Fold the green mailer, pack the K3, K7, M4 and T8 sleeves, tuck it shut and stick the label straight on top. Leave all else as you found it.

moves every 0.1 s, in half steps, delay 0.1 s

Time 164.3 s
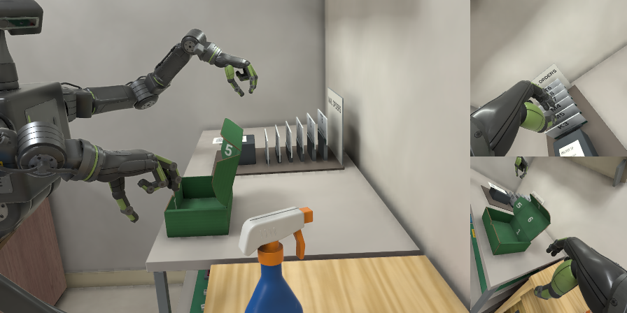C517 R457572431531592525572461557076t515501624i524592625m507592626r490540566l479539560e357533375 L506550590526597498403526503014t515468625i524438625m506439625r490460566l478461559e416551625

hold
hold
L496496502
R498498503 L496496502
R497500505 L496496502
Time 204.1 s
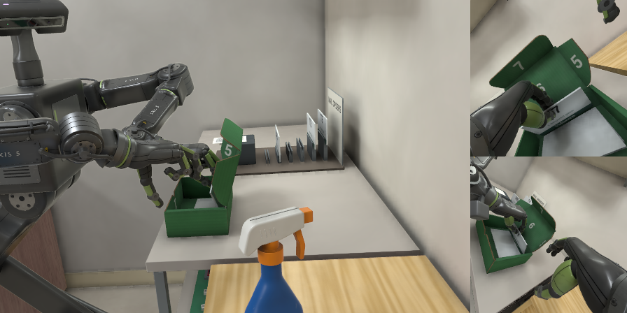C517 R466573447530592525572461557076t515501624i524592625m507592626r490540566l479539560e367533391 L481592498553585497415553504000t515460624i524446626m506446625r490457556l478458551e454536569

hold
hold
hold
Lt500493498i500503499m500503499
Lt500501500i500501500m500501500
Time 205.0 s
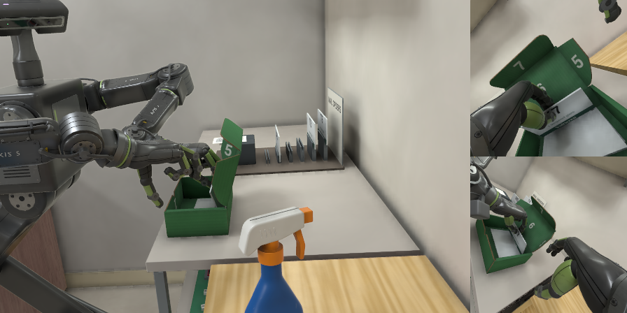C517 R466573447530592525572461557076t515501624i524592625m507592626r490540566l479539560e367533391 L481591498553585497415553504004t515463625i524444626m506444625r490457556l478458551e454536570

Lt500507500i499493500r500501504l500501504
Lr500503504l501502504
Lr500502504l500501504
Ll501501504
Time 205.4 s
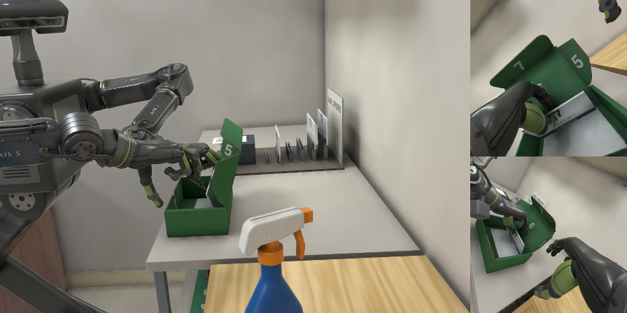C517 R466573447530592525572461557076t515501624i524592625m507592626r490540566l479539560e367533391 L481591498553585497415553504023t515472625i523434625m506434625r490459561l478460555e454536570

L495498501r500500502
L490496501501500503500r500500502
L485496503500500507500
L482502503501500510500r500499501
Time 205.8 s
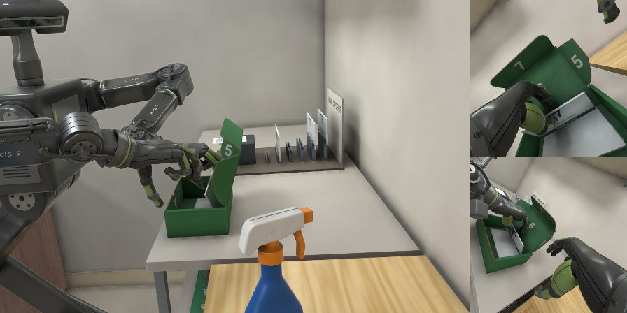C517 R466573447530592525572461557076t515501624i524592625m507592626r490540566l479539560e367533391 L480591498552585498415552504024t515473625i523434625m506434625r490460565l479461559e454536570

L477510503500500512500
L475516504501500514500
L477520503502500517500e502508501
L483522502500500523500e501508503
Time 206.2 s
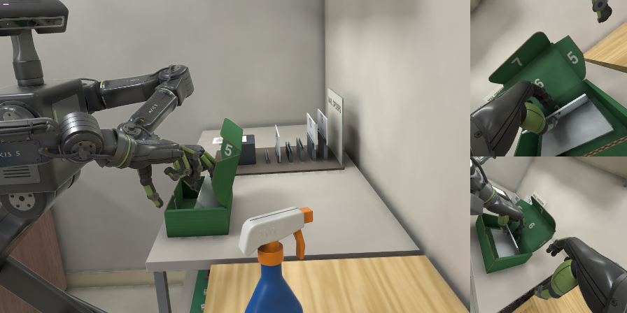C517 R466573447530592525572461557076t515501624i524592625m507592626r490540566l479539560e367533391 L476594499544590498411544504024t515473625i523434625m506434625r490460566l479461559e454537570

L487524502501500526500
L491526504502500529500
L491522504501500526500
L489516503502500524500
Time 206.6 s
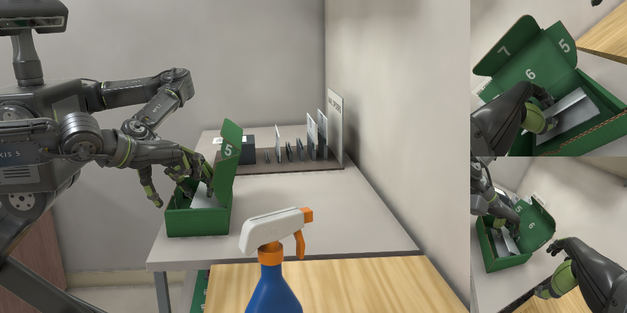C517 R466573447530592525572461557076t515501624i524592625m507592626r490540566l479539560e367533391 L472599499527596499404527505024t515473625i523434625m506434625r490460566l479461559e455540572

L486506501501500522500
L482500503500500521500
L482482503500500516500
L485458505e498472503
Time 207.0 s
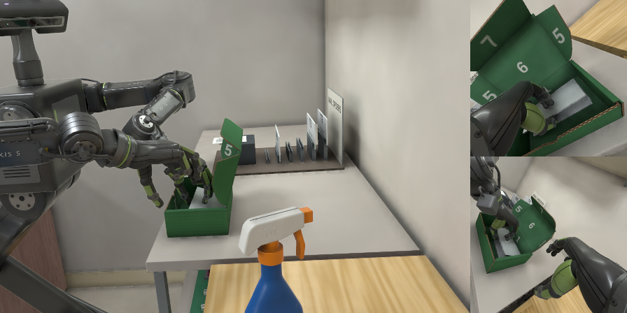C517 R466573447530592525572461557076t515501624i524592625m507592626r490540566l479539560e367533391 L469602499510599499401510504024t515473625i523434625m506434625r490460566l479461559e455542575

L491440508501500498500e497458505
L493434512500500493500
L493438517499500486500
L494448518499500478500
